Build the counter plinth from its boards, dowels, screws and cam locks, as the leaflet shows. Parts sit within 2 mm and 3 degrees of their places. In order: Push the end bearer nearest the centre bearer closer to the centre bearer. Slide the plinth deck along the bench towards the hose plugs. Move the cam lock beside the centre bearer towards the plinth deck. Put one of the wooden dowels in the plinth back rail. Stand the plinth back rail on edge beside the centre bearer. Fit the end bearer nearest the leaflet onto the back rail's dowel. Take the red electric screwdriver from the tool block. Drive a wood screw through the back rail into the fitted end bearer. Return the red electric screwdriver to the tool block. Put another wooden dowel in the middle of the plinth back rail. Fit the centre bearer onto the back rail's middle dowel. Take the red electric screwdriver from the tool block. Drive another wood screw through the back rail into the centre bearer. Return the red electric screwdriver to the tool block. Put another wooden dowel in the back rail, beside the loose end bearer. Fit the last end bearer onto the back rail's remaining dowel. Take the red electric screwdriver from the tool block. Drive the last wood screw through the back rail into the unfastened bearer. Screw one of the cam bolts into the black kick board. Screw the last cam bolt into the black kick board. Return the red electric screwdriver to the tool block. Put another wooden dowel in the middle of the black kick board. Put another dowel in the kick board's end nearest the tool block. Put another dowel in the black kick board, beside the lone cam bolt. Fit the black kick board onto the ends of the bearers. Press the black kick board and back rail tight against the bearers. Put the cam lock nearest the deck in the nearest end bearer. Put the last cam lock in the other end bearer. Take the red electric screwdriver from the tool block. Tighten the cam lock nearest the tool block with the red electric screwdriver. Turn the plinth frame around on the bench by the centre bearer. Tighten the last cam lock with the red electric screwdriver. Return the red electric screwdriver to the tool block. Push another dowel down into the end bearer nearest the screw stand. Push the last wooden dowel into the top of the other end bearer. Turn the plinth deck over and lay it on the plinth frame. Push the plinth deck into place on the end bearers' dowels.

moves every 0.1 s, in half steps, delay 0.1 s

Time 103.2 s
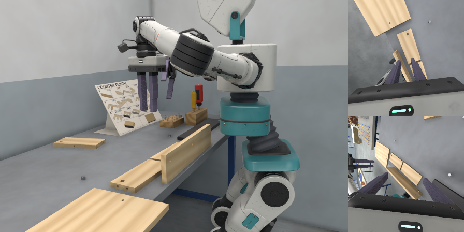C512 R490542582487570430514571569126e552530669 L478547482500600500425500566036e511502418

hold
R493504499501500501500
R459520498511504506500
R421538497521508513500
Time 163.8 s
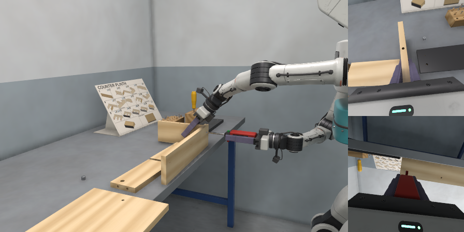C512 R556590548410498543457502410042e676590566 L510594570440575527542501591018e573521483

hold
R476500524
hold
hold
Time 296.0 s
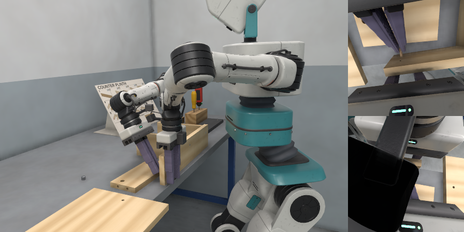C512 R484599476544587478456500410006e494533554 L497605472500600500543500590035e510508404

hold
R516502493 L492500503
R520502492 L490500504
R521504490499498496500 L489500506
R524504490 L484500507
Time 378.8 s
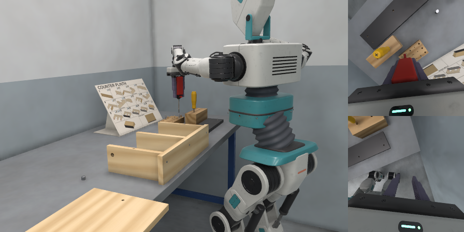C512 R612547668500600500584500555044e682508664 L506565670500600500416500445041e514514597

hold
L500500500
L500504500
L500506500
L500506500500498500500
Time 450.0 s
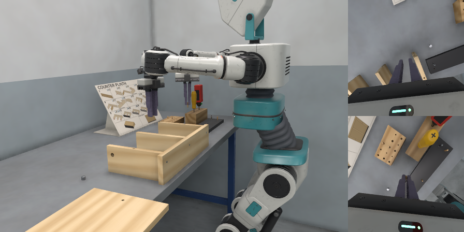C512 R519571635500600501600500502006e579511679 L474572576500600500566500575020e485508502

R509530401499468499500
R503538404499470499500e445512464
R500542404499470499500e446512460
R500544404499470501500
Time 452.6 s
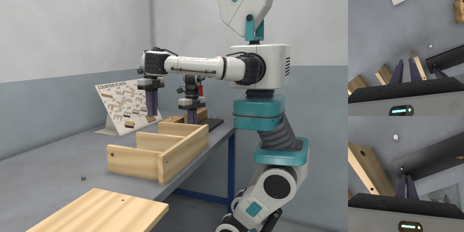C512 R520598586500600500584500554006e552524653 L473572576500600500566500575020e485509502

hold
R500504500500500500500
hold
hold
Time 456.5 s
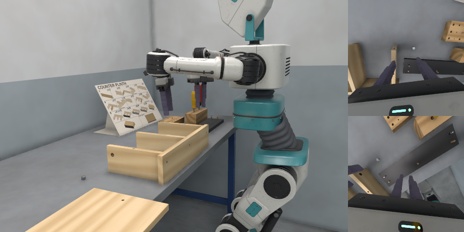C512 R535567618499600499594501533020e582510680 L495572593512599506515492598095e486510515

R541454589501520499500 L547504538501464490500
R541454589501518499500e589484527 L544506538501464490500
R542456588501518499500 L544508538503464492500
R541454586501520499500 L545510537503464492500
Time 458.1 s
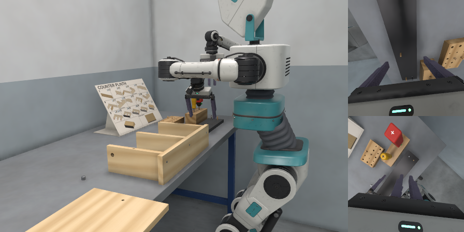C512 R553547657500600500600500505020e616507688 L538587631516593533410500545123e495517541

Re504494501 L500530500
L500558500
L500564500
L499554499
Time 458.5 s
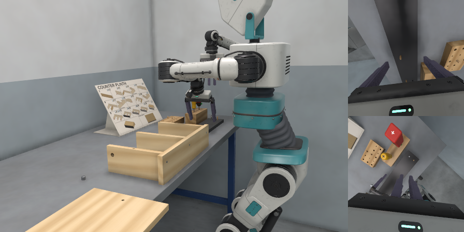C512 R553547657500600500600500505020e616506688 L538593631517593533411500545123e495520541

L499544499
L500534500
L500520500
L499506501
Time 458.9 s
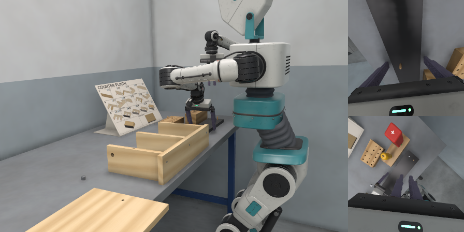C512 R553547657500600500600500505020e616506688 L537604631517593534411500545123e496525541

hold
L500500500500498500460
L500500500500498500460
L500500500500500500460
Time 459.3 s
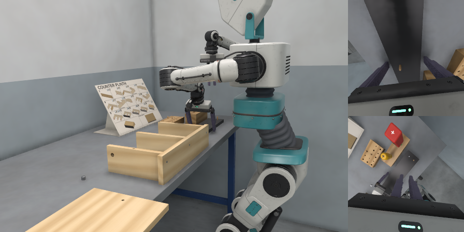C512 R553547657500600500600500505020e616506688 L537604631517593534410500544123e496526541

hold
L500498500500500500460
L500498500500500500460
L500498500500500500490
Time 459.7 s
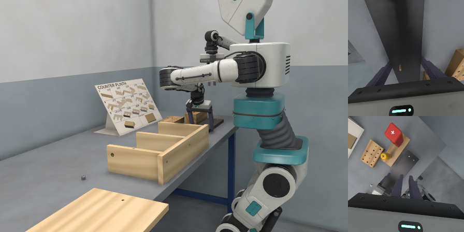C512 R553547657500600500600500505020e616506688 L537604631517593534410500544099e496526541

L500498500500500500490
L500498500500500500490
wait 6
L500496500
hold
hold
R486496491493514496522 L500468500
R472494483484528493500 L500440500
R466494480483532491500 L494432500503502503500
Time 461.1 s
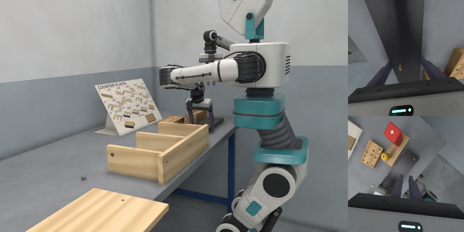C512 R551546656502600496600498498020e614506688 L537600631517593534410500544099e495525541

R468492481483532491500 L492432497507504507500
R466492480483532491500 L483434494514508514500
R468492479483532491500 L477438494520514520500
R468492479482532493500 L475442494523516523500
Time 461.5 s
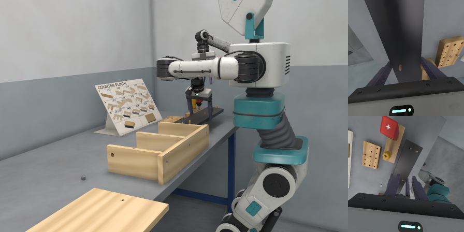C512 R544545651507598482596489474042e606505687 L535586630510591540413489548099e493516538

R466492480482532493500 L475442494523514523500
R463490480483532491500 L473442493521514524500
R463490480483532491500e482496496 L473440493523514526500
R465492479484532493500e484494496 L473440493524514524500
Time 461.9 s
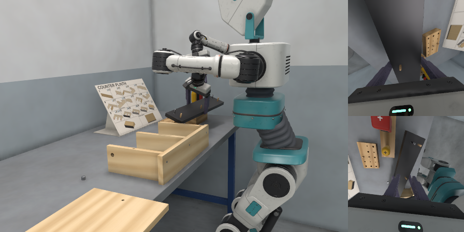C512 R536543647507594467586477454042e600506686 L529574629500584554424465554099e490509530

R466490480484532493500 L473442493523514523500
R463490480482532493500 L473442493521514524500e492476455
R462492481482532493500 L472446491521514524500e493480453
R463492483483532491500 L466454489523514526500e490496445
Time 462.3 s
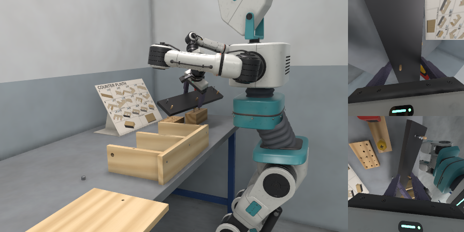C512 R528541642503589454570465438042e596505685 L523561627492573568439442554099e488504520

R463490480483532491500 L462464484524514524500e490506436
R463490480483532491500 L456476481523514523500
R466490483484530493500 L451484479521514524500
R479494490490518496500 L446488477523514526500
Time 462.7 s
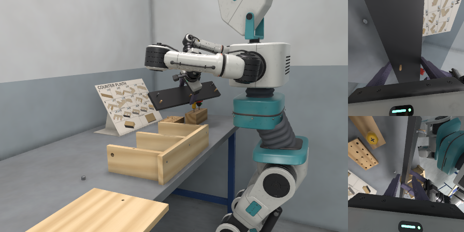C512 R520539638497582443551452429042e594506684 L514555624488558581457424549099e486504506

R493498496497506500500 L452490477523512523500
L470494484513506513500
L492498494504500504500
hold
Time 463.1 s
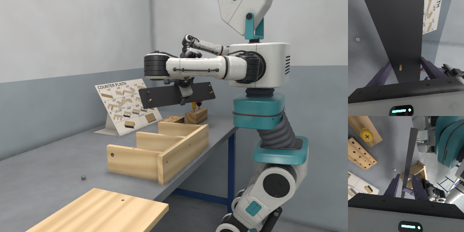C512 R518538637494580441547450427042e593507684 L506554620487546588472413541099e486511492

hold
R500500500
L500496500
R499510493499500499500
R497530477496498499500
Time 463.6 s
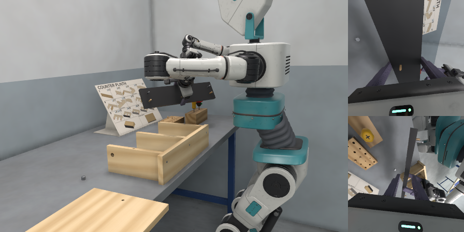C512 R518538637494580441547450427042e593507684 L506554620487546588471414541099e486512492

R496546467
R497550463
R497548463
R496546462
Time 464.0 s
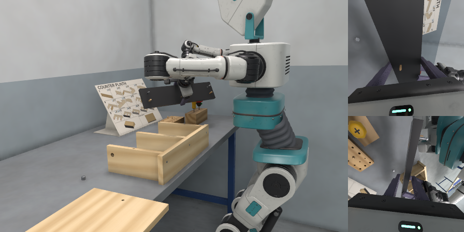C512 R517547631496579439547448429042e593511685 L506554620487546588471414541099e486512492

R496548462
R496548462
R499536470
R500518486
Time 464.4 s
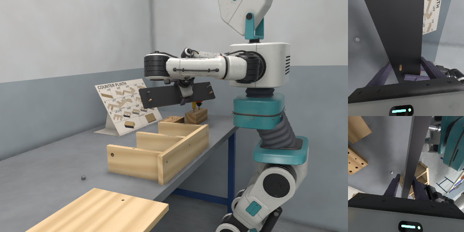C512 R516559622496579439547448429042e591516684 L506554620487546588471414541099e486512492

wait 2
R501498501500500500460
R501498501500500500460
R500500500500500500460
R500500500
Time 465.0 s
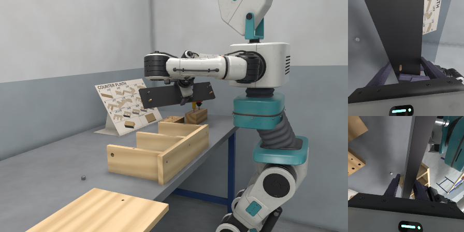C512 R516560621495579439547448429042e591516684 L506554620487546588471414541099e486512492

R500500500500500500477
hold
hold
hold
hold
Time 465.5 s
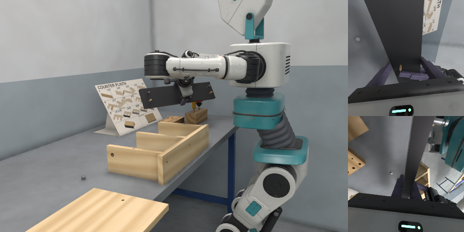C512 R516560621495580440548449429018e591516684 L506554620487547587471414542099e486511492

hold
hold
hold
L501498499501502501526
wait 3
L499502499
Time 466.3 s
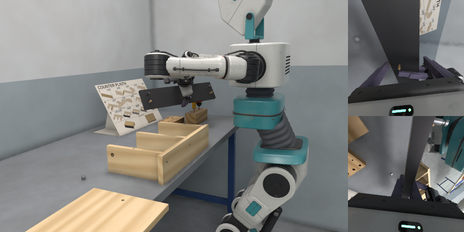C512 R517561621496580440546448428018e591516684 L506553620488546588472414542125e486511492

hold
L503498494
L510490484
L516482476
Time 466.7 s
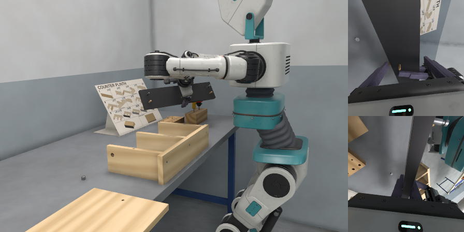C512 R516561621496579439546448428018e590516684 L506553619488546588472414542125e486511491

L519476468
L523474460e509478466
L524470456e510478459
L520476463e511480469
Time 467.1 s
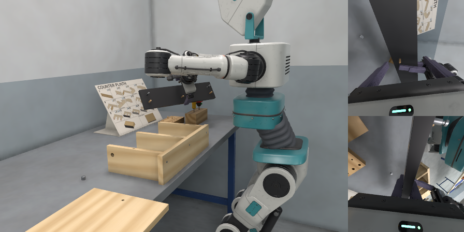C512 R516560621496579439546448428018e591516684 L510548613488546588472413541125e487508485

L510488482
L503498497500500500500
R500496500
hold
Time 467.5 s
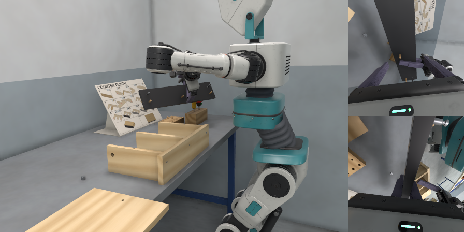C512 R516560621496579439546448428018e591516684 L513545608488546588472413541125e489505481

hold
L500502500
hold
hold
hold
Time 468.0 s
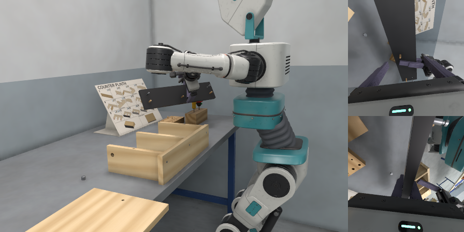C512 R516560621496579439547448428018e591516684 L513545608488546588472413541125e489506481

R459506507511500509500e476484490 L497506492497490489460
R418516514524500518500 L494514486493480479460
R402518515530500521500 L492516483492476475460
R404520517530500521500 L494516483492478475460
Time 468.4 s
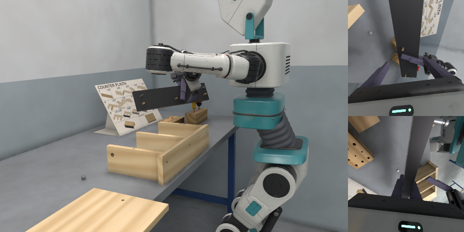C512 R505563623490586449550460423018e585513682 L512547606484550585459419541109e489506482

R404518517528500523500 L496516482490478476460
R404516517530500524500 L496516482490476476460
R402514518531500523500 L496514482490476476460
R409512517528500520500 L497516480490476476460e499490507
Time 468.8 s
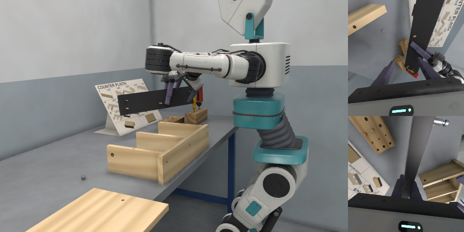C512 R484568626477592470554487417018e572511674 L511551602480559578437431537071e488506483

R442506510517500514500 L499516479490476476476e500486508
L501516479490474476500
L501514479489474477500
L503516477489476477500
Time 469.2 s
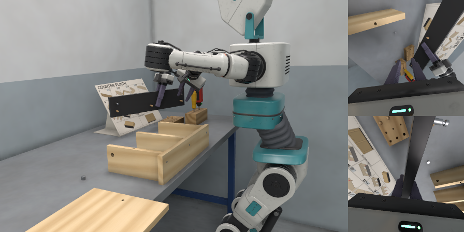C512 R474570628470593480555500416018e565509668 L510555597478570568418449526036e488503486

L502516476489476477500
L503516475489474477500
L506514475487474479500
R500496500 L506514475487474479500
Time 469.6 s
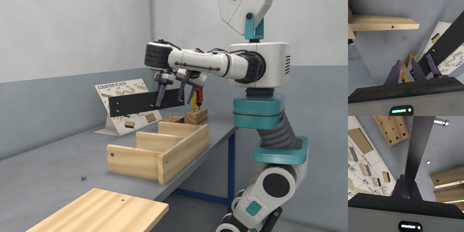C512 R474570628470593480555499416018e565509668 L511558592479578559408464514036e488503487

L506514472486474480500
L507514470486474480500
L509512472487474482500e501486510
L510512470486474483500
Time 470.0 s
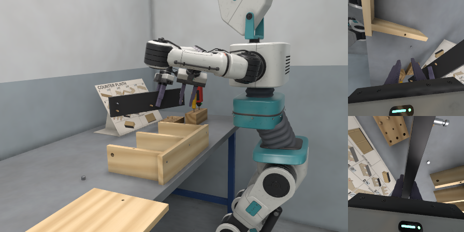C512 R474570628470593480555499416018e565509668 L512561586481587546402480498036e487501489

L511512469485474482500
L511512469485474482500
L511510469483474483500
L514508466482474484500
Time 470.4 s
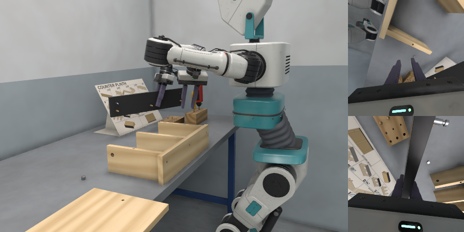C512 R474570628470593480555499416018e565509668 L515564579486593533402492479036e488499491

L514508463482474484500
L514508463480474486500
L514506463480474486500
L514504463479474487500
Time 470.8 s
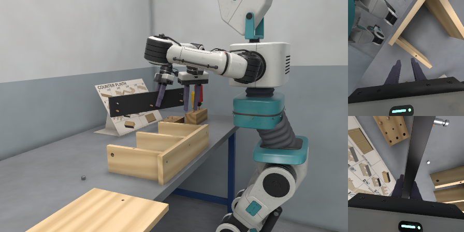C512 R474570628470593480555499416018e565509668 L518565570493599515409500458036e487498494

L516502462477474489500
L516502465479476490500
L511500477487486493500
hold
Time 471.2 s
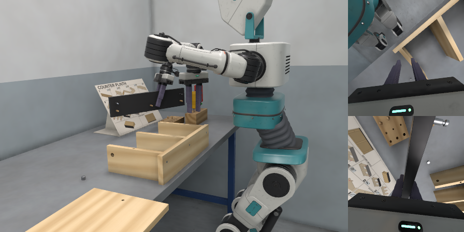C512 R474570628470593480555499416018e565509668 L521566564499600501417500445036e487497496

hold
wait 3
R503494500 L500500500
hold
R500494500
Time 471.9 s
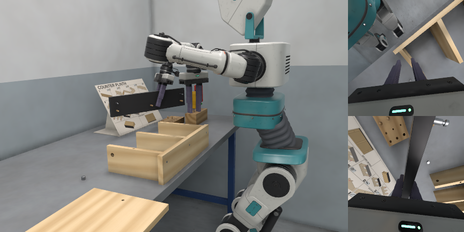C512 R475569628470593480555499416018e565509669 L521566563500600500417500444036e487497496

hold
hold
hold
B500500507
B500500520
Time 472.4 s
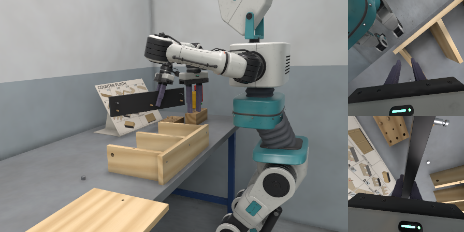C512 R474569628470593480555499416018e564509668 L521566563500600500417500444036e488497495

L500500497 B500500535
R499496496 L500500497500498500500 B500500548
B500500558
R500496497 B500500565
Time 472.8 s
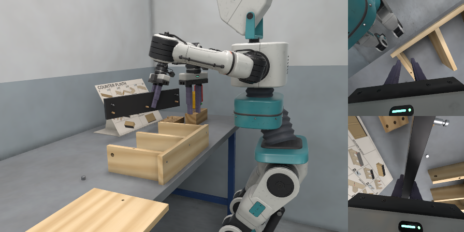C512 R468569615472593477563499422018e554509664 L521566555500600500423500436036e493497485

B500500570
B500500572
L501500499 B500500571
B500500566
